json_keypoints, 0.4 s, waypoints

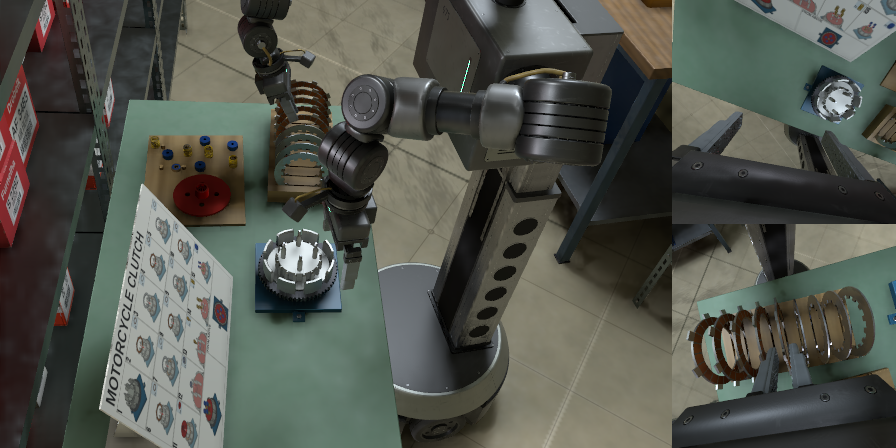R 411 -137 139, -37 10 -92, 20 98 3, 17. L 448 390 293, 0 0 -100, 0 -100 0, 110. Camera 695 1061 1151, -22 -63 -74, -97 23 9
{"right": {"points": [455.3, -149.8, 249.9, 407.3, -155.4, 138.5, 414.4, -119.5, 139.6]}, "left": {"points": [447.5, 389.6, 413.0, 447.6, 324.6, 293.0, 447.5, 454.6, 293.0]}}

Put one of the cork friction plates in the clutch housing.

{"right": {"points": [455.6, -149.5, 249.7, 409.2, -147.0, 138.6, 413.1, -127.4, 139.2]}, "left": {"points": [447.5, 389.7, 412.8, 447.5, 324.7, 292.8, 447.4, 454.7, 292.8]}}
